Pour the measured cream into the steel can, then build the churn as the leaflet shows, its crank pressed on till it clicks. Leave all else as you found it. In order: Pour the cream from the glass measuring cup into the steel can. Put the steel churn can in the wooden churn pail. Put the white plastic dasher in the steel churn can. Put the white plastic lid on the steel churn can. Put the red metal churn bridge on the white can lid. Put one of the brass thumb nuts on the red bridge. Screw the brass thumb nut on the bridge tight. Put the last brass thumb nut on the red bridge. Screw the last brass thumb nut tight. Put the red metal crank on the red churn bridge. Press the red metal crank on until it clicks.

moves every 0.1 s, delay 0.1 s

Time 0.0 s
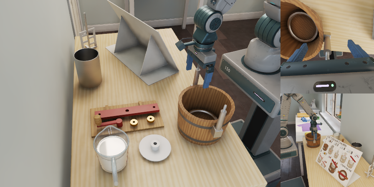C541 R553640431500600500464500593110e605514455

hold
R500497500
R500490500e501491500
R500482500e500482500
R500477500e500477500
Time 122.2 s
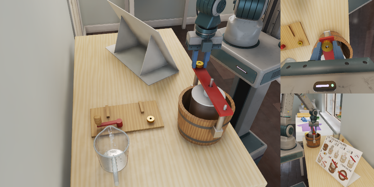C541 R553626431500600500600500494029e597502469

R499501500500556500500
R500501500500548500513
R500501500500527500500
hold
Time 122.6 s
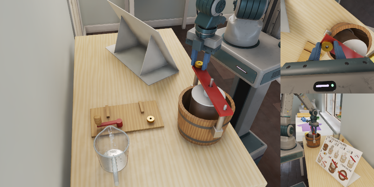C541 R552626431500600500570500429041e599502467

hold
R500499500500491500500
R500499500500470500500
R500500500500452500500
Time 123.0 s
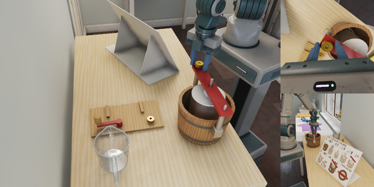C541 R552626431500600500575500434041e599502467

R500500500500444500500
R500500500500443500500
R500500500500443500500
R500500500500444500500
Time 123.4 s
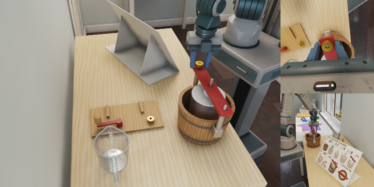C541 R552626431500600500600500509041e597502469

R500500500500444500500
R500500501500443500500
R500500501500443500500
R499500500500444500500
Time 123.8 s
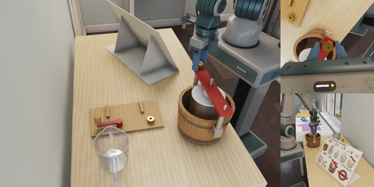C541 R552626431500600500560500580041e595502471

R500500500500444500500
R500500500500443500500
R500499500501443500500
R500499500501444500500
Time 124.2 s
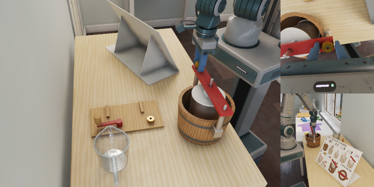C541 R552626431500600500471500596041e593501473

R500500500500444500500
R500500500500444500500
R500500500500443500500
R500500500501443500500
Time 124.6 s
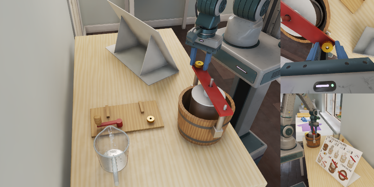C541 R552626431500600500410500543041e591501475

R500500500501444500500
R500500500500444500500
R500500500500443500500
R499500501500443500500
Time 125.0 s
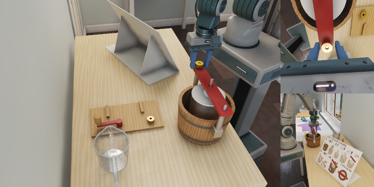C541 R552626431500600500408500462041e590502476

R499500500500444500500
R500500500500444500500
R500500500501443500500
R500500500501443500500
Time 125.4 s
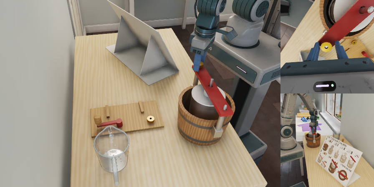C541 R552626431500600500466500406041e588502478

R500500500500444500500
R500500500500452500500
R500500501500473500500
hold
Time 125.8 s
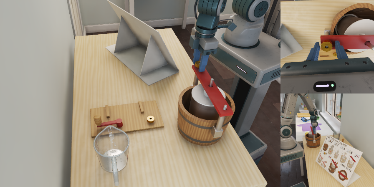C541 R552626431500600500530500405041e586502480

hold
R500500500500501500460
R500500500500500500460
R500500499500500500490
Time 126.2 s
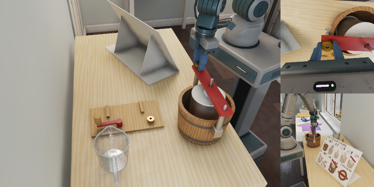C541 R552626431500600500531500405029e586502480

R500500499500500500490
R500500499500502500490
R500500499500518500500
R500500499499538500500
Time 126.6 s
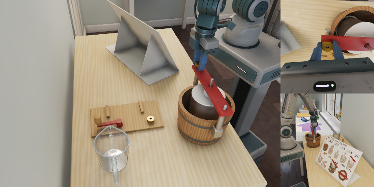C541 R552626431500600500521500402029e586502479

R500500499499550500500
R500500499499553500500
R500500499499553500500
R500500498500553500500
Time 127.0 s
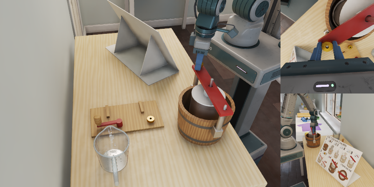C541 R552626431500600500457500410029e587502478

R500500498500553500500
R500500498499553501500
R500500498499554501500
R499500498499554500500
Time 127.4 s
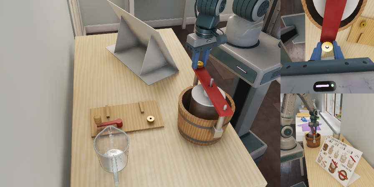C541 R553626432500600500403500475028e590502476

R499500498499553500500
R499500497500553500500
R499500497500554500500
R499500497499554501500
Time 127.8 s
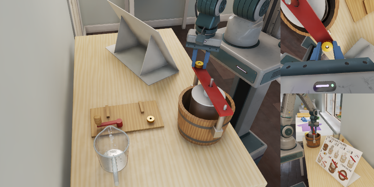C541 R553626432501600501414500550028e591502474

R498500498499553501500
R498500498499553501500
R498500498499553501500
R498500498499554500500
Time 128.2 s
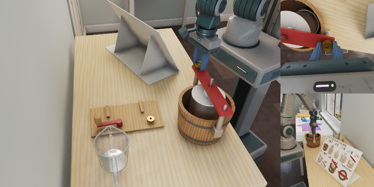C541 R553626431500600500474500596028e593502473

R498500498500554500500
R498500499500552500500e506500493
R498500499500542501500
R498500499500530501500
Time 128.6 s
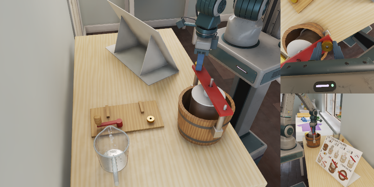C541 R553626431501600500538500592028e594502471

R498500499500523500500
R498500499499521500500
R498500499499521501500
R498500500500521501500
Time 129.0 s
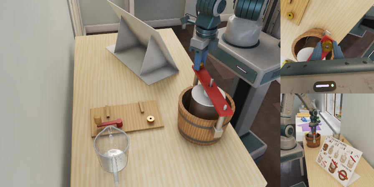C541 R553627431501600500567499574028e595502470

R498500500500520501500
R498500500500520500500
R498500500500521500500
R498500500500521500500
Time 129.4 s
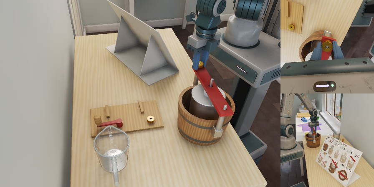C541 R553627431501600500586499552028e596502470

R498500500500517501500
R500500500500496500500
hold
hold
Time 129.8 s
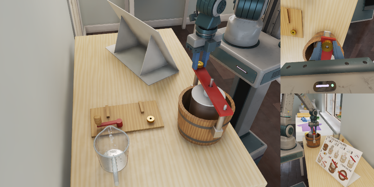C541 R553627431501600500590499544028e596502469

hold
hold
R499500500500500500518
hold
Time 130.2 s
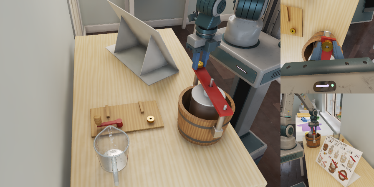C541 R553627431501600500589499545028e596502470

hold
hold
R501497500
R500487500
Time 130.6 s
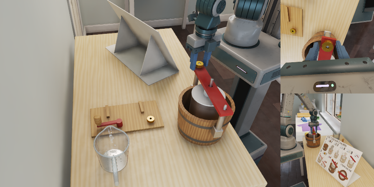C541 R553626431501600500589499545046e596502469

R499477501500499500500
R499471500500498500500
R495474497500497500500
R484487491500494500500
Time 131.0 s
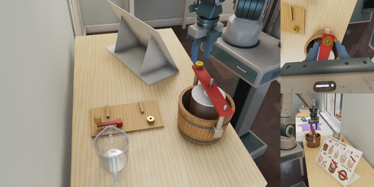C541 R552615431500600500588500547046e600499477

R471503485500492500500
R461516479501492500500
R456522476501493500500
R455526476500493500500
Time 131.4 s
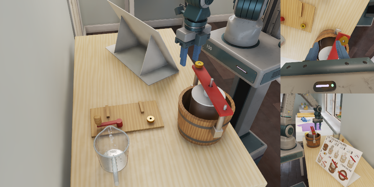C541 R539619424501600501583499556046e594503468

R456529477499493500500
R459533479499493501500
R463538480499492501500
R468544483499491501500
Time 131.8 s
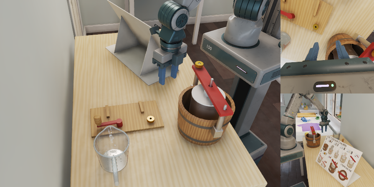C541 R521632415501600501577499564046e578514452

R473548486500491500500
R481550490500491501500
R489547493499492501500
R495536497499494501500
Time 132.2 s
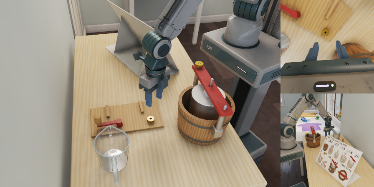C541 R511655409500600501566499575046e561531441

R498524499
R500512500499498500500
hold
R500500501500500500500
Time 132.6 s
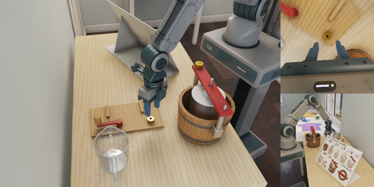C541 R510661409500600500564500577046e558535440

hold
hold
R498510501
R497521503500501500500
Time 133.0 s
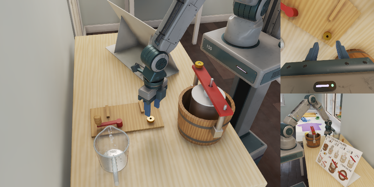C541 R510662409500600500564500577046e558536439

R497529503
R498528502
R500523501
R500516500
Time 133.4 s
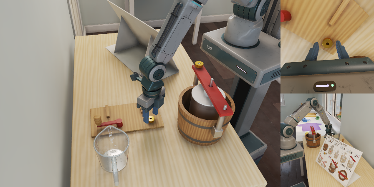C541 R509673410500600501565499576046e554542437

R500508500
R500502500
hold
R500500500500500500460
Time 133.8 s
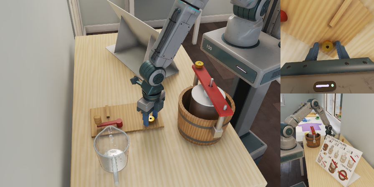C541 R509676410500600500564500576046e552545436

R500500500500500500460
R500500500500500500471
hold
hold
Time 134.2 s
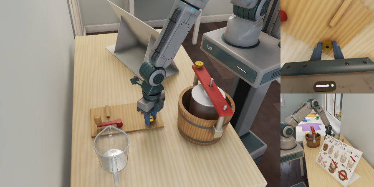C541 R509676410500600500565500576028e552545436

hold
R500491501
R500482500
R501480500500496500500
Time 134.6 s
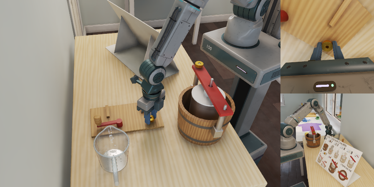C541 R509674410500600500565500576028e553544437

R502482499500492500500
R505480496500487500500
R509475494500484500500
R514470490500482500500
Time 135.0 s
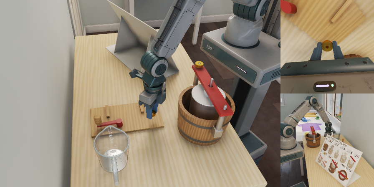C541 R511665409500600500553500585028e556538439

R519468487500482500500
R525466482500482500500
R528464479500482500500
R531464478501483500500
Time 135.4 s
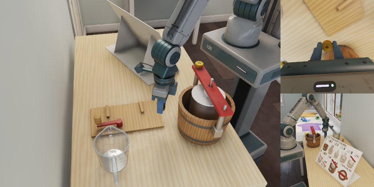C541 R519651402500600500529500596028e563529442

R532465477501484500500
R533466476500486500500
R533466476500487500500
R534467476500487500500
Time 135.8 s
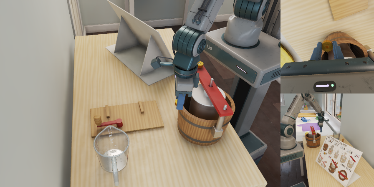C541 R535634391499600500504500600028e577519444

R535468475500486499500
R534470475500484499500
R532473476500483500500
R528479480500482500500
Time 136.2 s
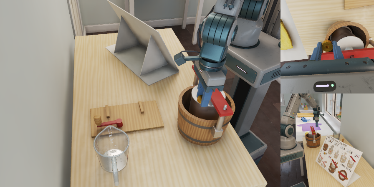C541 R548623381500600500484500599028e583516446

R523485484500482500500
R516493488500483500500
R510499492500484500500
R505503496500488500500
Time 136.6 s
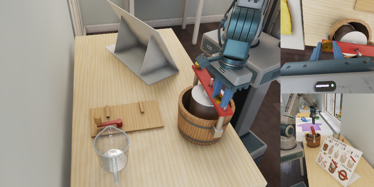C541 R557618375499600500456500590028e586515445

R502503499500492499500
hold
R500500500500499500500
R500500500
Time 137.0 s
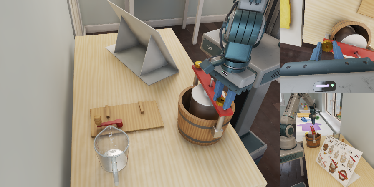C541 R557619374500600500450500587028e585515445

hold
R501500501
R508501505
R515504508
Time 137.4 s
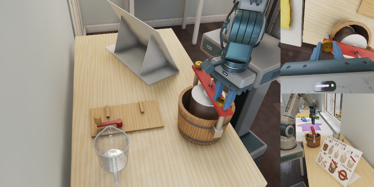C541 R558619375500600500450500587028e585515445

R514507508
R508509504
R502509501
R500508501
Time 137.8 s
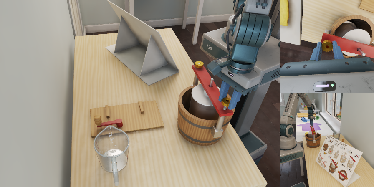C541 R562623377500600500450500587028e587514446

R500507501
R500506500
R500504500
hold
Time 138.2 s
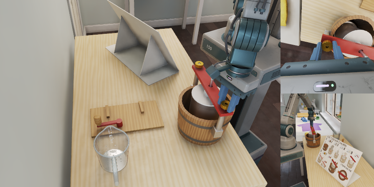C541 R562625377500600500450500587028e587515445

hold
R500502500500520500500
R500502500500540500500
R500502500500549500500
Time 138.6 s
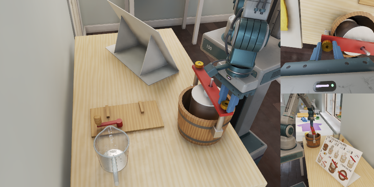C541 R562625377500600500476500597028e589515444

R500502500500550500500
R500502500500551500500
R500502500500550500500
R501502500500550500500
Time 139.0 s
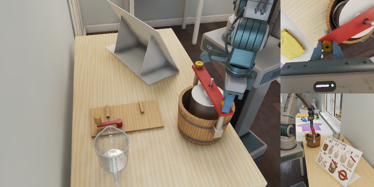C541 R562625377500600501546499589028e594515441

R501502500500550500500
R501502500500550500500
R501502501500550500500
R501502501500550500500
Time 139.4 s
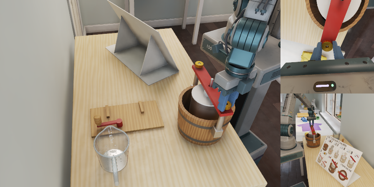C541 R562625377500600500590500544028e598516439

R501502501500550500500
R501502501500550500500
R501502501500547500514
R501502501500530500500
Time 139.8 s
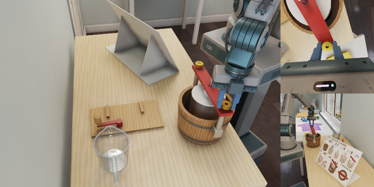C541 R562625377501600500594499466034e604517436

R501502501500512501500
hold
R499500500500496500500
R499500500500477500500
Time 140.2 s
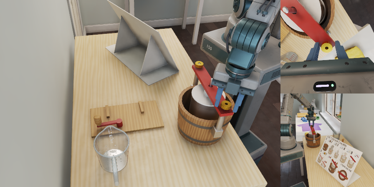C541 R563625377500600500591500458042e605517436

R499500500500456500500
R500499500500446500500
R500499500500444500500
R500500500500443500500
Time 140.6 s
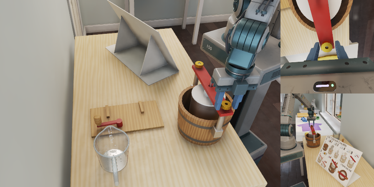C541 R562625377500600500596500528042e600516439

R500500500500443500500
R500499500500444500500
R500499500500444500500
R500500500501443500500
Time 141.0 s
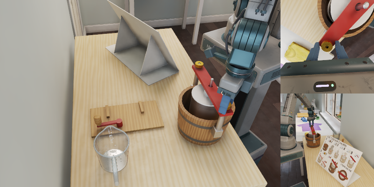C541 R562625377500600500543500590042e594515442

R500500500501443500500
R500500500500444500500
R499500500500444500500
R499500501500444500500
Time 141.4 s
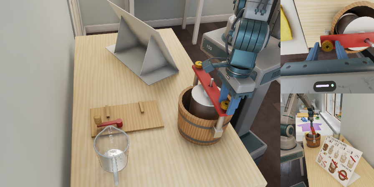C541 R562625377499600500462500593042e588515444

R500500500501444500500
R500500500501443500500
R500500500500443500500
R500500500500444500500
